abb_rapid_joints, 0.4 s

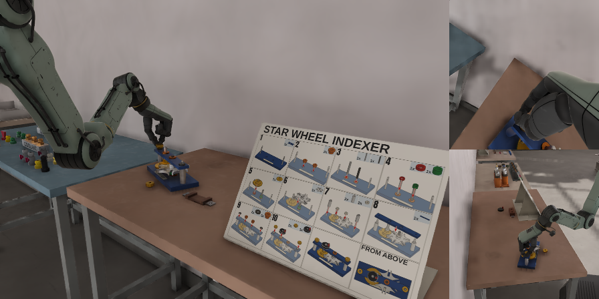R joints -50 25 96 -20 -90 30, 530 446 102, 0 0 -100, 97 24 0, 0, tips 29 56 144, 24 67 149, 8 54 76, -13 52 68. Torso joints 677. Base. Camera 108 -821 442, 47 84 -27, 87 -49 -1
MoveAbsJ [-49.7,25.2,95.9,-20.4,-89.7,30.3], vmax, fine, tool0;
g_MoveTo 0.0;
Set_thumb [29.1,55.9,143.6];
Set_index [24.0,66.9,148.7];
Set_middle [8.1,53.8,76.2];
Set_ring [-13.4,51.9,67.6];
Set_torso [676.9];
Set_base [0.0,0.0,0.0];

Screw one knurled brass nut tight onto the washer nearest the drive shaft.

MoveAbsJ [-50.2,25.8,94.9,-20.7,-89.8,30.9], vmax, fine, tool0;
Set_thumb [19.1,49.1,148.3];
Set_index [21.0,72.7,150.6];
Set_middle [8.1,52.9,90.0];
Set_ring [-13.4,48.2,79.6];
